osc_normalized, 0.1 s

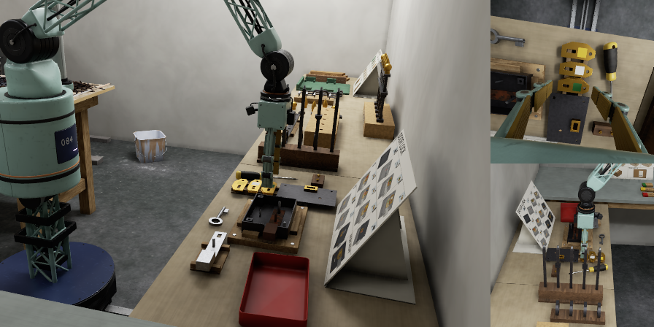R 878 -46 829, 0 0 -100, 0 100 0, 103. Base. Camera 1087 -1349 1362, -20 91 -35, 97 23 4

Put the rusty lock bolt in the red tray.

[0.020, -0.106, 0.066, 0.000, 0.000, 0.000, -0.18, 0.000, 0.000, 0.000]
